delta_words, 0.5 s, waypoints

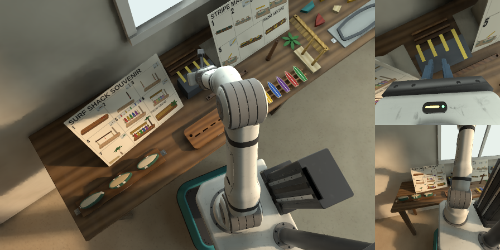R 34 1051 542, -15 87 48, 96 1 28, 21. Base. Camera 1184, -1 96 30, 100 1 0

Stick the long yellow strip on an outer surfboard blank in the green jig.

R right 55 down 2 away 84 tipaway 5 ccw 19 tipleft 1 B500500500
